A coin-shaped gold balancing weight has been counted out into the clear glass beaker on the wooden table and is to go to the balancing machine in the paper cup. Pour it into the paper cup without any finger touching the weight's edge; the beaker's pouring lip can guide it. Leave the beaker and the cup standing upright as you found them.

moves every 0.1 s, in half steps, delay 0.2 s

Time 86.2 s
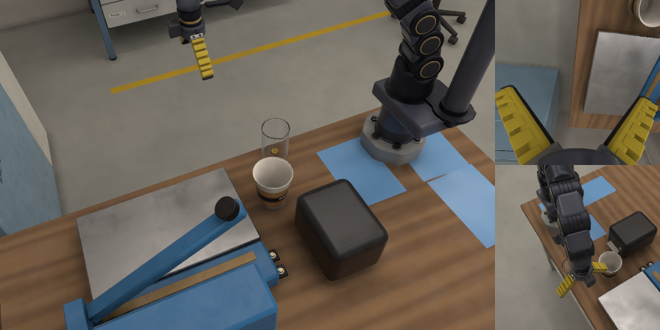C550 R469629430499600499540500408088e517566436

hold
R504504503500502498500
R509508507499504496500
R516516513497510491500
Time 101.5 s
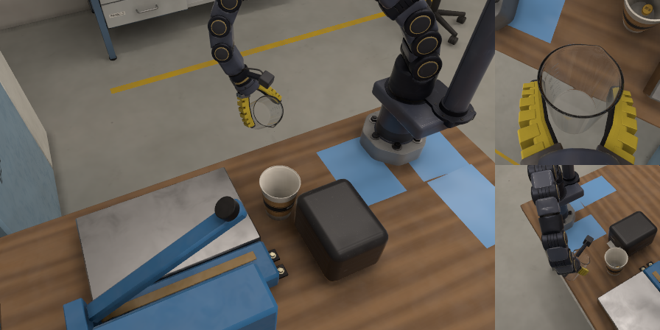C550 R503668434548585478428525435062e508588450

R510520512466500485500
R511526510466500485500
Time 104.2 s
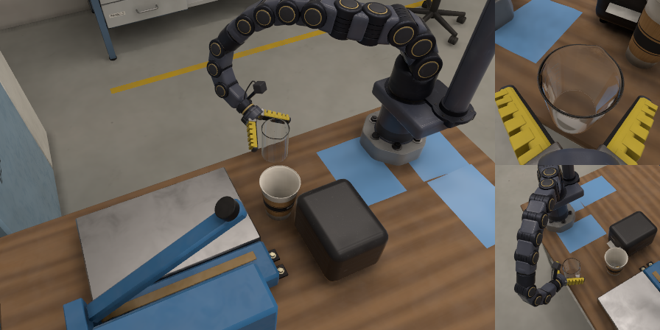C550 R510696440566543439432500427088e497631468

R476468525510500512500
R467446529514500516500
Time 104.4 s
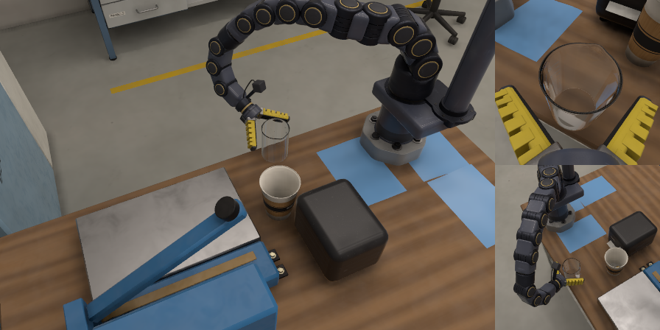C550 R509695441565546440432501427088e497628468

R467428529516498517500
R472418526516498517500
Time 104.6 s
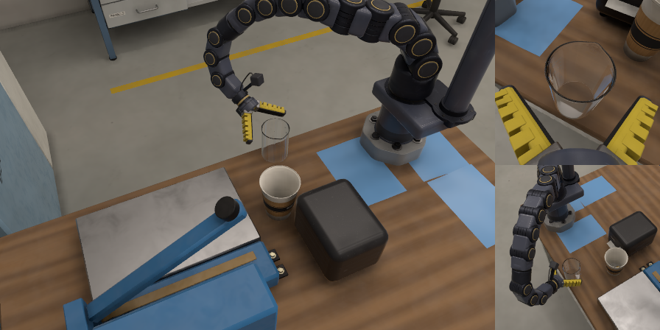C550 R506691444563551441432500427088e498625469

R481422521514500514500
R488438514509500509500
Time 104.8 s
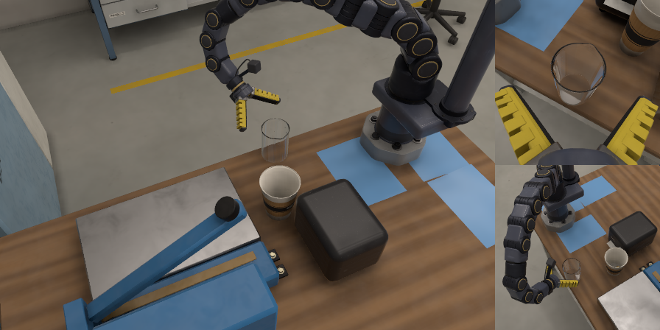C550 R502682447560558445432500426088e499616470

R493458509505500505500
R497476504504500503500
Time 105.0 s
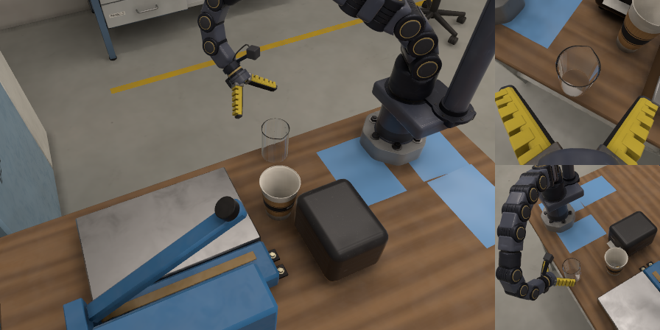C550 R500673449556565448432500427088e503603471

R500490502
hold
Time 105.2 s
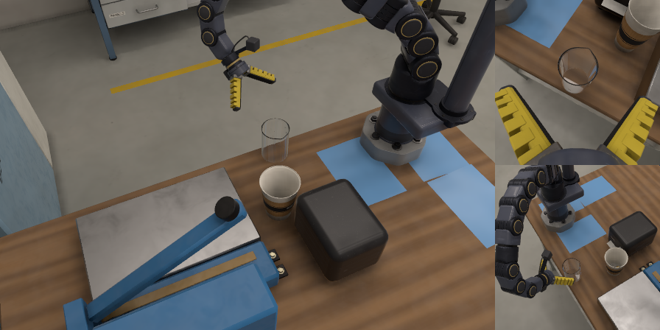C550 R500670450556566449432500427088e504602471

R498500500
hold
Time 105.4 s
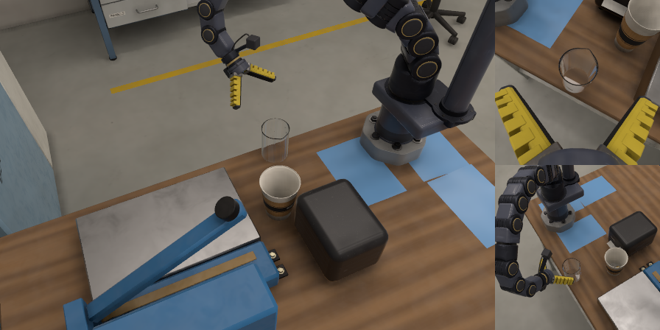C550 R500670450555566449432501427088e504600471

hold
hold
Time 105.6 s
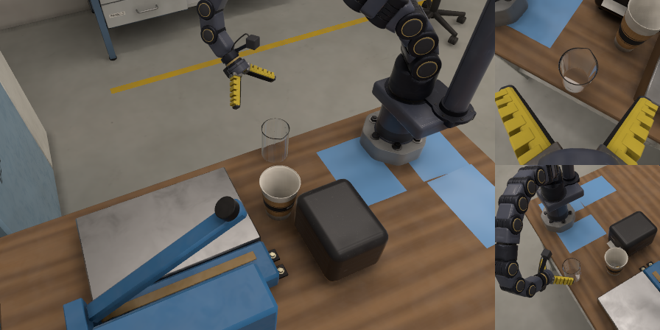C550 R500670450555566449432500427088e504600471

hold
hold
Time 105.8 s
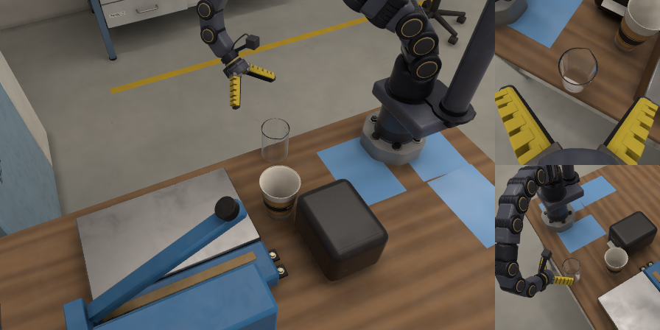C550 R500670450555566449432500427088e504600471

hold
hold
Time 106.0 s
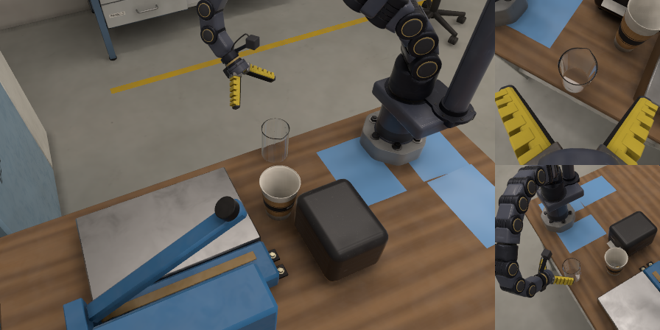C550 R500670450555566449432500427088e504600471

hold
hold
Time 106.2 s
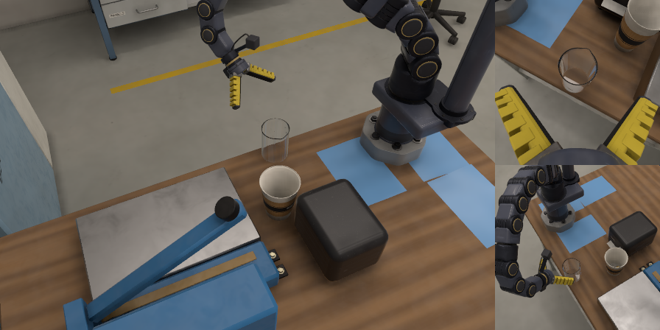C550 R500670450555566449432500427088e504600471

hold
hold
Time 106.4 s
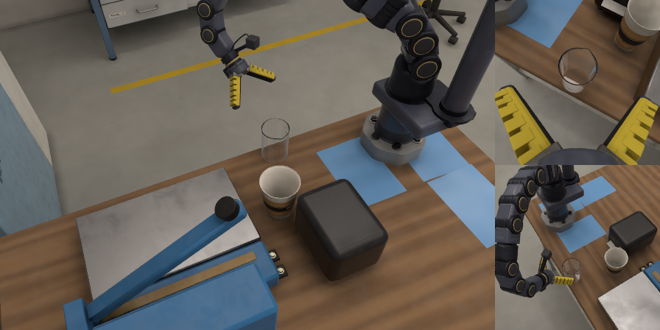C550 R500670450555566449432500427088e504600471

done
